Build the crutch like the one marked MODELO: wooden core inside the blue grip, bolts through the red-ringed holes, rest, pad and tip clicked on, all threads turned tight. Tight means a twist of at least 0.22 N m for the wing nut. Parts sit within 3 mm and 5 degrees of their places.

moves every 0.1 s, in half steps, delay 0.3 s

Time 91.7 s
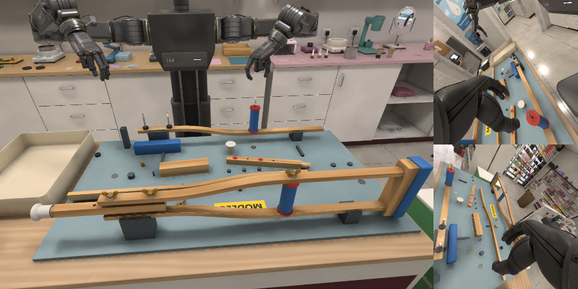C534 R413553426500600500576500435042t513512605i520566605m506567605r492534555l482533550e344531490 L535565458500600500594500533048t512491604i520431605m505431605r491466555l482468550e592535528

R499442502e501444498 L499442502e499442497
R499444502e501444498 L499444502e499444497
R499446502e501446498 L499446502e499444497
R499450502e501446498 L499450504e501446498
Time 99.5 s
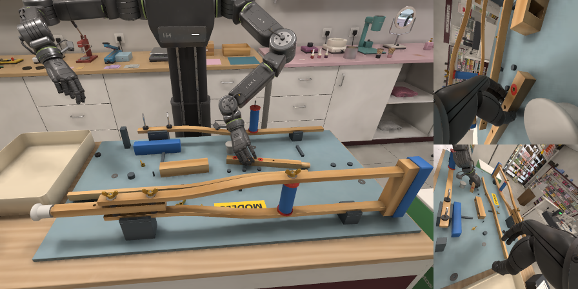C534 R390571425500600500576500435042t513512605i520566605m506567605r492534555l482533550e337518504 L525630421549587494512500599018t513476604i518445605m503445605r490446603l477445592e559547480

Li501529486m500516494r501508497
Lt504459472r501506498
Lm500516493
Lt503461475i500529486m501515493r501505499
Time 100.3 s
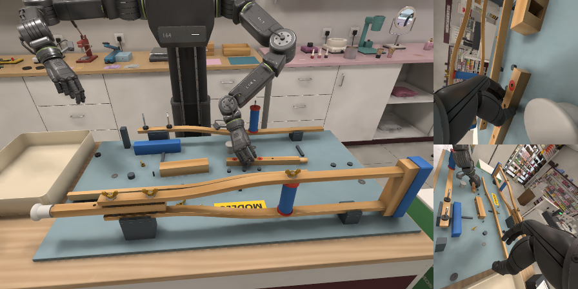C534 R390571425500600500576500435042t513512605i520566605m506567605r492534555l482533550e337518504 L525630421550587494512500599015t515473603i517444605m502446605r490450602l476448592e559547480

L481442510500520500500t499468483e522464499
L470440517500532500500t500469484e525462503
L461438520500542500500t500468483i504525490e526456503
L458434523500546500500
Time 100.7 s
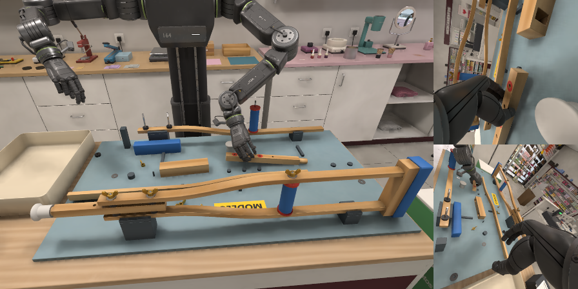C534 R390571425500600500576500435042t513512605i520566605m506567605r492534555l482533550e337518504 L525625421549587493515500599015t514473603i514444605m503446605r489450602l476448592e561545480

L454432522500548500500
L454432522500550500500t500468483i500523490r501502499
L454434522500550500500t503470485i499521492m500513494
L454434522500550500500t504471486i497519492r500501500e519452505
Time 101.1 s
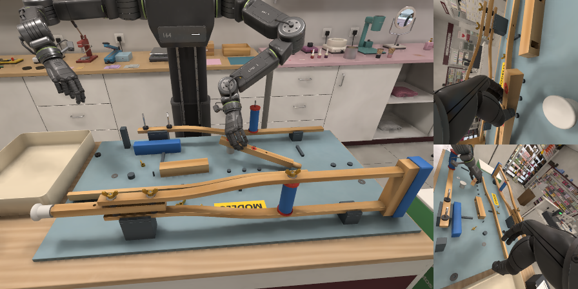C534 R390571425500600500576500435042t513512605i520566605m506567605r492534555l482533550e337518504 L518615424546587481538500593016t512473603i517445605m504445606r490453601l476448592e565538481

L456432522500550500500t509473488i496515494m500516493e516448504
L456432522500550500500t511473488i499517493
L456436522500550500500t512473488m500515493
R501498503 L456446522500548500500t511473488i498516494
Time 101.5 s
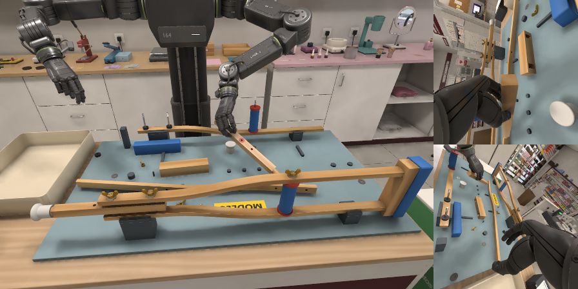C534 R390571425500600500576500435042t513512605i520566605m506567605r492534555l482533550e337518504 L510603426539587468563500578015t504472602i518447605m504443606r490454600l476448592e570531483

L456458522500548500500
L456472520500548500500t509472487m500513494
L455486520499550502500t508471487i498518493
L456494520499550502500e488470485
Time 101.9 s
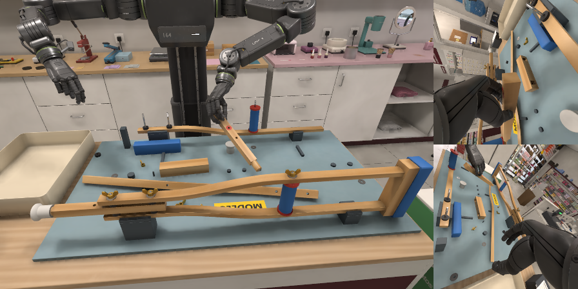C534 R390571425500600500576500435042t513512605i520566605m506567605r492534555l482533550e337518504 L501593430528586459583500556016t509474603i519446605m503444606r490454600l476448592e572522484

L456498520499550502500
L456498520500550500500m501510496
L456498520500548500500
L456498520500548500500
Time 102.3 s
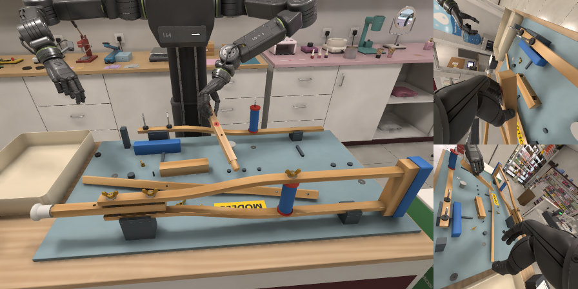C534 R390571425500600500576500435042t513512605i520566605m506567605r492534555l482533550e337518504 L493591433515586452595500530016t513474604i519446605m503446605r490454600l476448592e572518483

L456498520500548500500
L456500520500550500500
L457498518500550500500t503472487
L455498518500550500500
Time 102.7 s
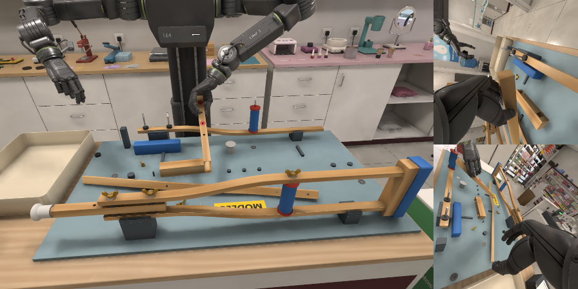C534 R390571425500600500576500435042t513512605i520566605m506567605r492534555l482533550e337518504 L485591436501586450600500501016t514474604i519446605m504445605r490454600l476448592e567512478

L455498518500548500500
L457500518500548500500
L457498518500550500500
L457498518500550500500
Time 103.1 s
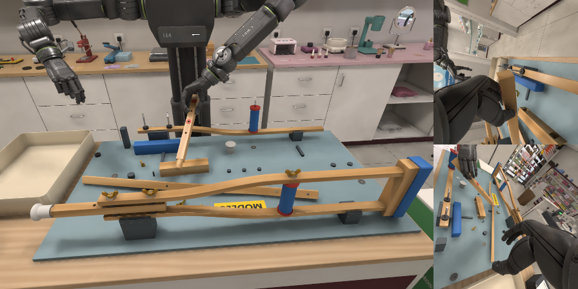C534 R390571425500600500576500435042t513512605i520566605m506567605r492534555l482533550e337518504 L477591439486586452596500472016t513474604i519446605m504445605r490454600l476448592e558503472

L457498518500550500500
L455498518500548500500
L455498518500548500500e431496479
L455498518500548500500e438504482
